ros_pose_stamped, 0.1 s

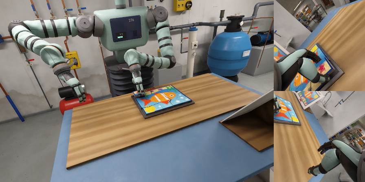R 419 -336 147, 0 0 -100, 91 42 0, 55, tips 13 6 105, 18 73 105, 3 73 105. L 345 -49 54, 0 0 -100, -100 0 0, 47, tips 13 -9 105, 18 -67 106, 4 -69 105. Base. Camera 999 -242 434, -85 24 -48, 33 94 -10
right_pose: {position: {x: 0.4191, y: -0.3359, z: 0.1473}, orientation: {x: -0.539, y: -0.842, z: 0.001, w: 0.000}}
right_gripper: {position: 0.0550}
right_thumb: {thumb_x: 0.0127, thumb_y: 0.0055, thumb_z: 0.1050}
right_index: {index_x: 0.0182, index_y: 0.0732, index_z: 0.1048}
right_middle: {middle_x: 0.0032, middle_y: 0.0731, middle_z: 0.1047}
left_pose: {position: {x: 0.3454, y: -0.0489, z: 0.0540}, orientation: {x: -0.706, y: 0.709, z: 0.000, w: 0.000}}
left_gripper: {position: 0.0468}
left_thumb: {thumb_x: 0.0129, thumb_y: -0.0086, thumb_z: 0.1046}
left_index: {index_x: 0.0179, index_y: -0.0667, index_z: 0.1055}
left_middle: {middle_x: 0.0038, middle_y: -0.0693, middle_z: 0.1051}
base: {forward: 0.0000, left: 0.0000, turn_left: 0.000}

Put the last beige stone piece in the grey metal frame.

right_pose: {position: {x: 0.4193, y: -0.3387, z: 0.1439}, orientation: {x: -0.540, y: -0.842, z: 0.002, w: 0.000}}
right_gripper: {position: 0.0556}
right_thumb: {thumb_x: 0.0127, thumb_y: 0.0054, thumb_z: 0.1050}
right_middle: {middle_x: 0.0032, middle_y: 0.0733, middle_z: 0.1048}
left_pose: {position: {x: 0.3439, y: -0.0512, z: 0.0498}, orientation: {x: -0.707, y: 0.707, z: 0.000, w: 0.000}}
left_gripper: {position: 0.0323}
left_thumb: {thumb_x: 0.0131, thumb_y: -0.0141, thumb_z: 0.1043}
left_index: {index_x: 0.0177, index_y: -0.0634, index_z: 0.1053}
left_middle: {middle_x: 0.0038, middle_y: -0.0672, middle_z: 0.1049}
base: {forward: 0.0000, left: -0.0001, turn_left: 0.000}
